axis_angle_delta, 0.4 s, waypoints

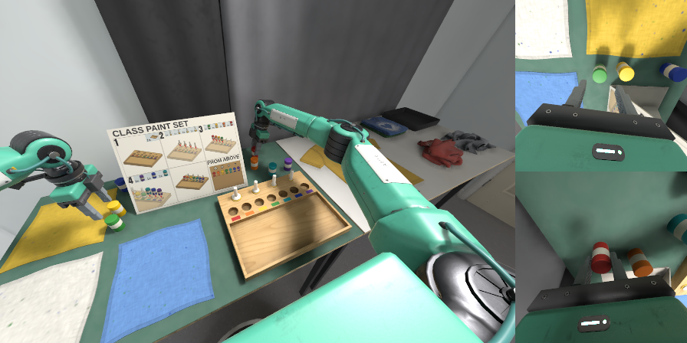R 790 -296 45, 1 24 -97, -100 0 -1, 34. L 604 274 111, 1 -1 -100, 99 -17 1, 56. Base. Camera 134 -33 531, 69 -29 -66, -39 -92 0

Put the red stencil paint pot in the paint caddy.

right position: -1.0 -0.8 7.6; rotation: 0.62 -0.29 0.73 0.3; gripper: 3.2
left position: 0.0 0.0 0.0; rotation: 0.01 -0.20 -0.98 0.1
base: 0.0 0.0 0.0
